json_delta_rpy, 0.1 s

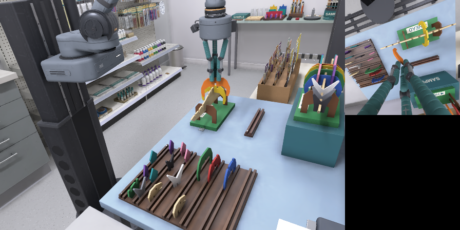R 573 32 1030, 0 -1 -100, -20 98 0, 11. Base. Camera 696 -759 1342, -31 81 -49, 95 30 -9

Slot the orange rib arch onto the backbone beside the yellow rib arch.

{"arm": {"position": {"x": -3.2, "y": 22.4, "z": 3.1}, "rotation": {"roll": 0.4, "pitch": -0.2, "yaw": -3.4}, "grip": 0.00}}
